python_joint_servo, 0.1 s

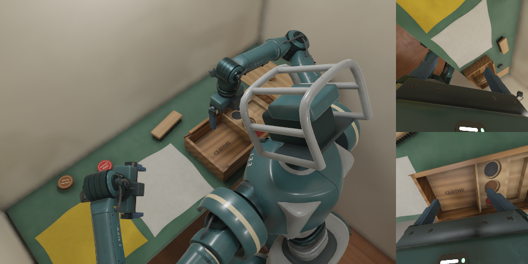R joints 103 32 -79 118 -71 100 -92, 342 -83 137, 0 0 -100, 0 -100 0, 110. L joints 54 102 -22 124 -48 91 -103, 288 317 199, 14 -42 -90, 64 -65 41, 110. Torso joints 263. Base. Camera -132 481 1013, 45 -41 -80, -69 -72 -2
right.servo_j([1.803, 0.558, -1.379, 2.051, -1.246, 1.752, -1.599])
right.gripper.move(0.110)
left.servo_j([0.947, 1.777, -0.389, 2.171, -0.837, 1.588, -1.792])
left.gripper.move(0.110)
torso.move(0.263)
base.move(0.000, 0.000, 0.000)

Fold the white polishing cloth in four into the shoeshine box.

left.servo_j([1.130, 1.694, -0.573, 2.164, -0.854, 1.604, -1.729])
